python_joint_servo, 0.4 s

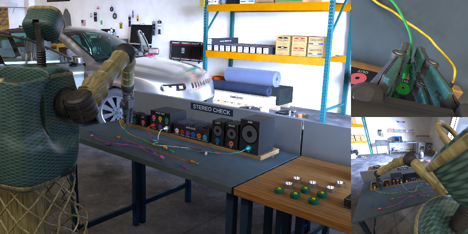R joints 117 -11 29 65 -26 -56 50, 871 146 62, 0 0 -100, 20 98 0, 11. Torso joints 668. Camera -1292 -1556 711, 83 51 -22, 53 -85 1
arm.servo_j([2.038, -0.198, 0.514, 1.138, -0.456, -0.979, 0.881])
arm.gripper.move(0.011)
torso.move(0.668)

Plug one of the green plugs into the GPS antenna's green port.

arm.servo_j([2.030, -0.202, 0.515, 1.109, -0.452, -0.997, 0.873])
arm.gripper.move(0.000)
